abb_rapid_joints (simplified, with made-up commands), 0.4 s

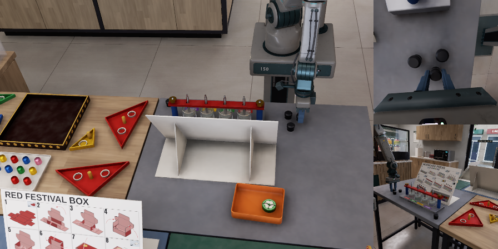R joints -24 31 -13 131 19 20 84, 425 86 24, 0 0 -100, -100 -3 0, 28. Torso joints 529. Base. Camera 1677 3 1202, -69 -20 -69, -19 98 -10
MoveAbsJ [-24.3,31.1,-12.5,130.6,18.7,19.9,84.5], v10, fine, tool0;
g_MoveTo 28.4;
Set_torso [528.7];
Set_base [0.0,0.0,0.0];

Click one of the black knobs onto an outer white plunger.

MoveAbsJ [-26.5,20.7,-19.5,129.8,12.7,31.5,85.7], v200, fine, tool0;
g_MoveTo 0.0;
